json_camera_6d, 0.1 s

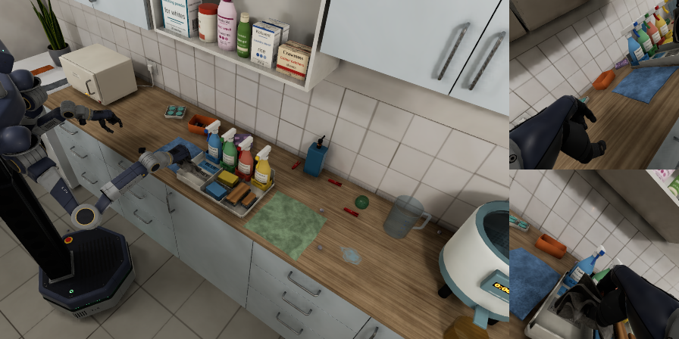R -326 -47 1498, 20 39 90, 54 -81 23, 5, tips 15 29 125, 17 52 126, 6 45 63, -10 43 56, -22 42 51. L -730 -218 1695, 28 60 75, -81 57 -15, 23, tips 15 -20 124, 15 -73 125, 7 -44 74, -10 -40 66, -21 -39 59. Base. Camera 1197, 7 -71 -70
{"right": {"position": [-0.326, -0.047, 1.498], "rotation": [-0.816, -0.442, 0.373, 0.542, -0.809, 0.227], "gripper": 0.005, "thumb": [0.015, 0.029, 0.125], "index": [0.017, 0.052, 0.126], "middle": [0.006, 0.045, 0.063], "ring": [-0.010, 0.043, 0.056], "little": [-0.022, 0.042, 0.051]}, "left": {"position": [-0.730, -0.218, 1.695], "rotation": [0.517, 0.564, -0.643, -0.808, 0.570, -0.150], "gripper": 0.023, "thumb": [0.015, -0.020, 0.124], "index": [0.015, -0.073, 0.125], "middle": [0.007, -0.044, 0.074], "ring": [-0.010, -0.040, 0.066], "little": [-0.021, -0.039, 0.059]}, "base": [0.000, 0.000, 0.000]}

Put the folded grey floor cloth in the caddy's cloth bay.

{"right": {"position": [-0.306, -0.058, 1.526], "rotation": [-0.813, -0.442, 0.377, 0.544, -0.809, 0.224], "gripper": 0.000, "thumb": [0.016, 0.046, 0.121], "index": [0.019, 0.038, 0.120], "middle": [0.006, 0.045, 0.063], "ring": [-0.011, 0.044, 0.055], "little": [-0.021, 0.041, 0.052]}, "left": {"position": [-0.730, -0.218, 1.696], "rotation": [0.517, 0.563, -0.644, -0.808, 0.570, -0.150], "gripper": 0.023, "thumb": [0.015, -0.020, 0.124], "index": [0.015, -0.073, 0.125], "middle": [0.007, -0.044, 0.073], "ring": [-0.010, -0.040, 0.066], "little": [-0.021, -0.039, 0.059]}, "base": [0.000, 0.000, 0.000]}
